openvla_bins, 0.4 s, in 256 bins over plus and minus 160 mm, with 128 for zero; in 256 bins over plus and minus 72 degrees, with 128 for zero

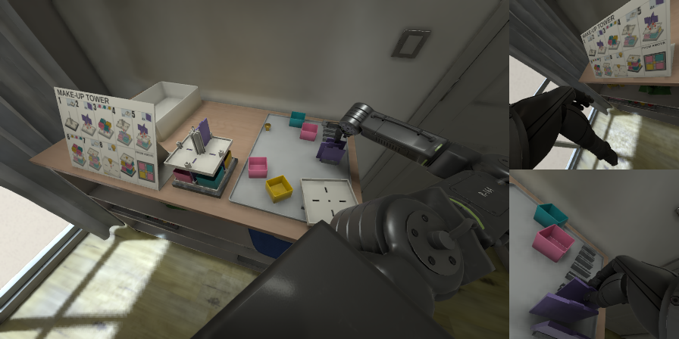R 332 -119 689, 4 59 80, 42 -74 53, 0, tips 12 31 105, 20 43 106, 5 44 106, -8 34 56, -18 33 50. L -486 95 286, 0 66 75, 61 59 -52, 81, tips 13 10 103, 18 -89 104, 3 -90 105, -11 -90 102, -24 -88 86. Base. Head -38 49. Camera 526, 0 -66 -75

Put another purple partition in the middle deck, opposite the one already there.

126 107 104 128 127 127 0 132 149 108 124 115 120 127 116 119 128 128 125 129 128 125 128 128 128 128 128 128 255 128 128 128 128 128 128 128 128 128 128 128 128 128 128 128 128 128 128 128 128
